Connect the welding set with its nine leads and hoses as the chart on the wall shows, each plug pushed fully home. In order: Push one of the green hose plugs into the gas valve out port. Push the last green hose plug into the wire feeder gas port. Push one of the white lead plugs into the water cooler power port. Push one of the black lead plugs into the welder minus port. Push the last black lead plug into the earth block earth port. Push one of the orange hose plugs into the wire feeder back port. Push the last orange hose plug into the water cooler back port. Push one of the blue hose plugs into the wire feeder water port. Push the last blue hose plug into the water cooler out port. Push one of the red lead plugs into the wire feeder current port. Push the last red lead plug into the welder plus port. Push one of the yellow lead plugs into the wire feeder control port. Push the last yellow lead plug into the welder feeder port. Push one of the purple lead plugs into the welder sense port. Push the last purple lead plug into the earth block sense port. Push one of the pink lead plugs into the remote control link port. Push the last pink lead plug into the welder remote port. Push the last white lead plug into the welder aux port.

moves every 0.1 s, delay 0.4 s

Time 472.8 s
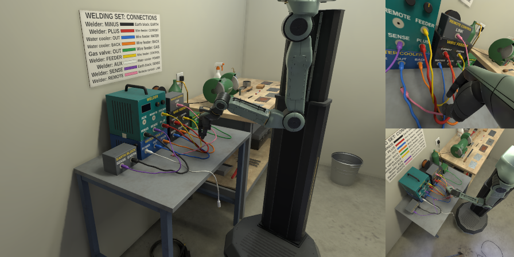C522 R511643586480598495475500597000t521542646i523562645m508553587r487549577e617605540

R488513477520501499500
R487513476521500499500
R488515481519500499500
R489517487515501499500
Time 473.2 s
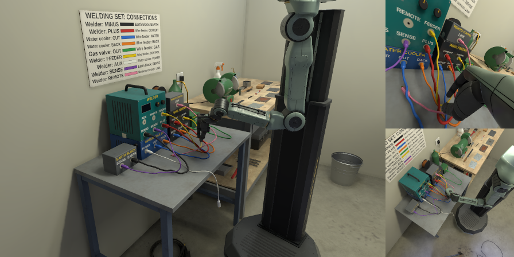C522 R508646580482597514475482595007t519537648i521574650m508553590r487549579e615605543

R492518496509500499500
R495518504
R498517508500500500500
R498513508
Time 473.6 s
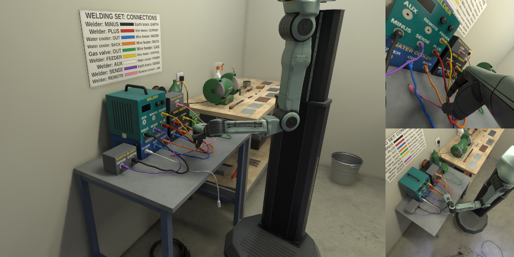C522 R503652573485589543475455586008t520537649i521575650m508553590r487549579e605605542

R498509506500500500500
R499506503
R500503501
hold
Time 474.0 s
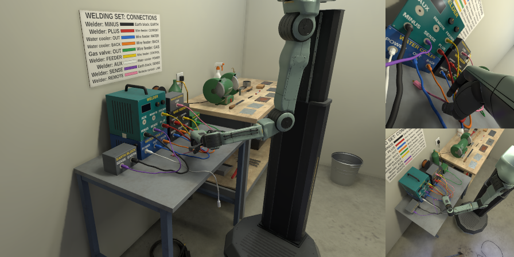C522 R501659574485586548475450583008t520537649i521575650m508553590r487549579e602605541

hold
R500500500
hold
hold
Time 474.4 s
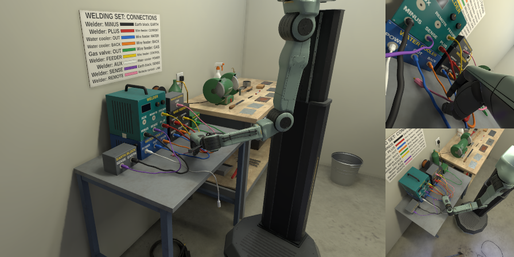C522 R500662576485586548475450583008t520537649i521575650m508553590r487549579e602605541

Rt500502500i500498500
Rt500505500i501494500
Rt500506500i501494500
Rt500505500i501494500
Rt500505500i501494500
Rt500504500i501494500
Rt500505500i501494499
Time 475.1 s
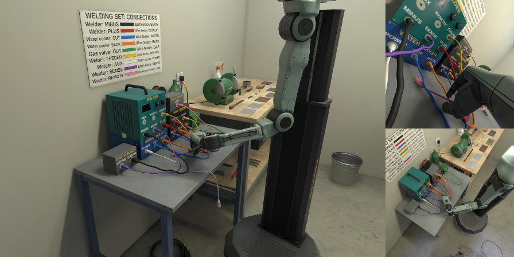C522 R500662576485587548475450583001t520541649i522570651m508553590r487549579e602605541

R501497499t500506499i501493498
R502494497t500507499i501493498
R504488494t500506498m500500499
R506483492t502522492i504476491m500500497r500500498
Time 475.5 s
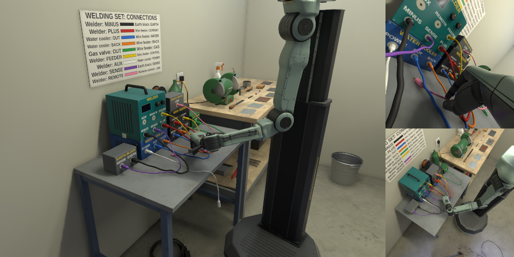C522 R500662576485587548475450583000t520544649i522565651m508553590r487549579e602605541

R508479493498499499500t504537483i507462481m500499496r500500496
R509476494495498498500t505543478i509458476m500500496
R511473497491497496500i509460476m500500496r500500497
R512471501487495495500m500500496r500500497
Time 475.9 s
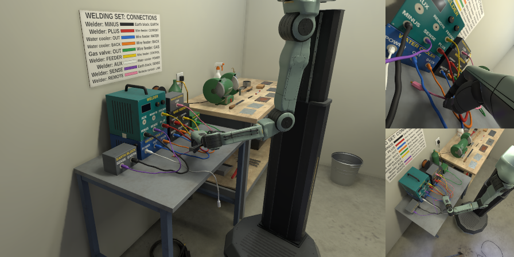C522 R502657573485587548475450583000t520546649i522563651m508553589r487549579e604605542

R512470504485494494500m500500496r500500497
R513470504484493493500m500500496r500501497
R511479501484490492500m501500496r500501497
R507490498484487491500m501500496r500501497
